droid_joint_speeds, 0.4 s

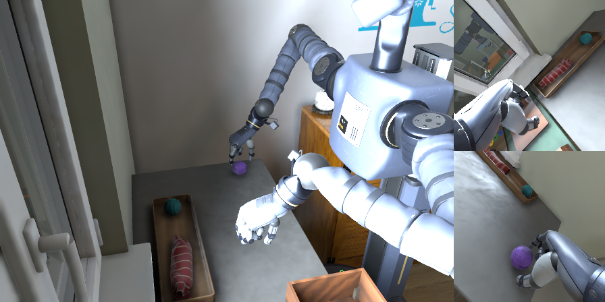R joints 35 101 -86 129 9 -20 72, 322 -386 52, 0 0 -100, 97 24 0, 45, tips 15 5 124, 15 87 125, 6 43 74, -10 40 66, -21 39 60. L joints 75 70 -76 134 57 -70 53, 452 218 224, 0 0 -100, -97 25 0, 22, tips 15 -21 124, 16 -73 126, 6 -43 74, -10 -40 66, -21 -39 59. Torso joints 650. Base. Camera 662 846 842, -19 -84 -50, -97 23 -1

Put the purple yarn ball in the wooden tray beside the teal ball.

[0.06, -0.12, -0.15, -0.10, -0.26, -0.01, 0.20, 0.64, 0.000, 0.012, 0.000, 0.000, -0.014, 0.000, 0.000, 0.000, 0.000, 0.000, 0.000, 0.000, 0.000, 0.000, 0.000, 0.00, 0.00, 0.00, 0.00, 0.00, 0.00, 0.00, 0.77, 0.000, 0.000, 0.000, 0.000, 0.000, 0.000, 0.000, 0.000, 0.000, 0.000, 0.000, 0.000, 0.000, 0.000, 0.000, 0.000, 0.000, 0.000, 0.000]
